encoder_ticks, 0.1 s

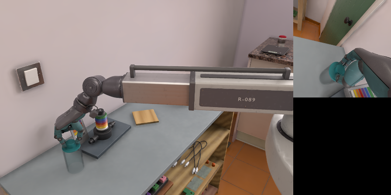R joints -7 88 185 18 -55 -30, 795 156 984, 0 0 -100, 85 52 0, 26, tips 15 26 121, 24 68 123, 6 66 123, -8 31 74, -17 31 65. Torso joints 713. Base. Camera 328 713 1535, 27 -83 -48, -95 -31 -1
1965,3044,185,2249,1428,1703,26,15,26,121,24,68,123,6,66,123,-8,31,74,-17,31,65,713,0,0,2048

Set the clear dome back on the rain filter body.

1968,3061,184,2249,1410,1702,11,16,43,116,23,58,121,6,57,119,-8,30,70,-16,31,61,713,0,0,2048
